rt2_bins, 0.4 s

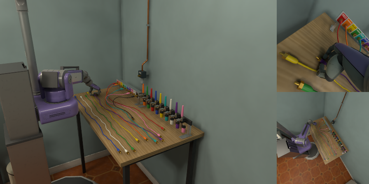R 435 398 -2, -10 2 -99, 99 -10 -10, 6, tips 17 30 104, 18 65 104, 6 36 87, -9 31 78, -18 32 70. Base. Camera -190 -1332 742, 49 79 -36, 85 -53 0

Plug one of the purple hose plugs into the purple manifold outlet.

0 128 130 127 128 129 128 255 128 132 128 128 124 127 128 128 128 128 128 128 128 128 128 128 128 128
